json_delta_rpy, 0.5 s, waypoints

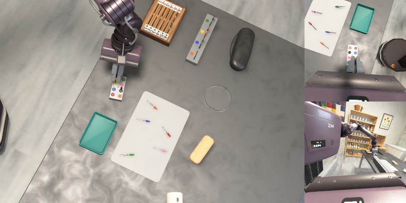R 364 -50 279, -49 87 -7, 83 49 27, 110. L 360 599 59, 32 -24 -92, -60 -80 0, 4. Camera 838 281 1388, -25 27 -93, 45 89 13

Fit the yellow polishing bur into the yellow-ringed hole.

{"right": {"position": {"x": -0.1, "y": 0.0, "z": 0.1}, "rotation": {"roll": 0.1, "pitch": -0.1, "yaw": 0.0}}, "left": {"position": {"x": -0.5, "y": 0.2, "z": -3.9}, "grip": 0.00}}
